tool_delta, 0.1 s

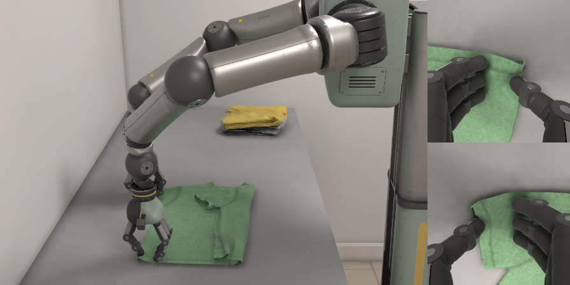R -226 744 1655, 2 100 0, 93 -2 37, 31, tips 0 -25 144, 23 23 146, 0 23 146, -23 24 146. L -182 744 1314, 1 100 1, -100 1 9, 27, tips 0 22 145, 23 -22 146, 0 -22 146, -23 -22 146. Base. Camera 763, -1 33 94, 100 3 0

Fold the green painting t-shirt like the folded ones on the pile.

R500503502500500500482t500513496i500493499m500493498r500494498 L500499502500500500499t500500500i500500500m500500500r500500500 B500500500
